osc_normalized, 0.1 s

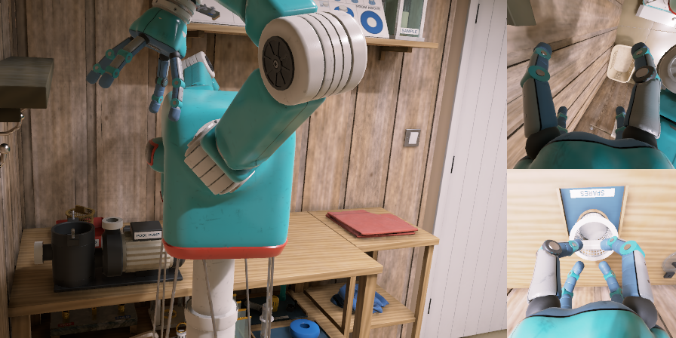R -144 -605 172, 0 1 -100, 79 -61 -1, 38, tips 0 -26 123, 26 0 123, 0 26 123, -26 0 123. L 176 329 633, 40 14 -91, -43 -84 -32, 126, tips 0 73 123, 73 0 123, 0 -73 123, -73 0 123. Base. Camera 147 1075 709, -20 -95 -23, -98 19 6

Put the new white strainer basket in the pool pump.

[0.009, -0.011, -0.050, 0.000, 0.000, 0.028, 0.39, 0.000, 0.000, 0.000, 0.000, 0.000, 0.000, 0.000, 0.000, 0.000, 0.000, 0.000, 0.000, 0.000, 0.000, 0.000, 0.000, 0.000, 0.000, -1.00, 0.000, 0.000, 0.000, 0.000, 0.000, 0.000, 0.000, 0.000, 0.000, 0.000, 0.000, 0.000, 0.000, 0.000, 0.000]
